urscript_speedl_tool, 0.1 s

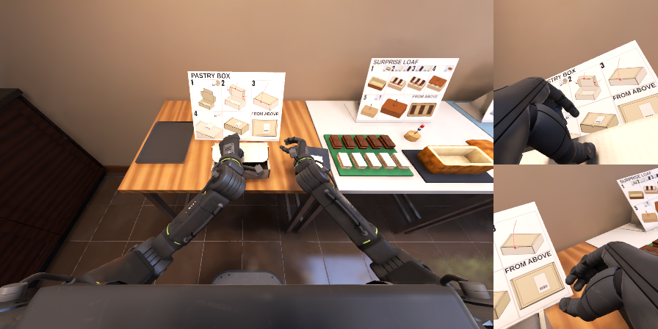R 144 449 436, -57 48 66, 69 -15 71, 16, tips 13 25 105, 20 53 105, 5 54 105, -8 34 55, -18 33 50. L -23 411 395, 21 73 65, 27 60 -75, 24, tips 12 -14 105, 12 -64 105, 6 -37 62, -9 -34 55, -18 -33 50. Base. Head 0 53. Camera 586, 0 80 61, 100 0 0

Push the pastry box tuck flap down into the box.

speedl(in_tool([0.032, 0.058, 0.102, 0.57, -0.29, -0.28]), a=5) # right
rq_move(203) # right
set_thumb([0.000, 0.000, 0.000]) # right
set_index([0.000, 0.000, 0.000]) # right
set_middle([0.000, 0.000, 0.000]) # right
set_ring([0.000, 0.000, 0.000]) # right
set_little([0.000, 0.000, 0.000]) # right
speedl(in_tool([0.000, 0.000, 0.000, 0.00, 0.00, 0.00]), a=5) # left
rq_move(179) # left
set_thumb([0.012, -0.008, -0.002]) # left
set_index([0.000, 0.000, 0.000]) # left
set_middle([0.000, 0.000, 0.000]) # left
set_ring([0.000, 0.000, 0.000]) # left
set_little([0.000, 0.000, 0.000]) # left
set_base([0.000, 0.000, 0.00])
set_head([0.00, 0.00])
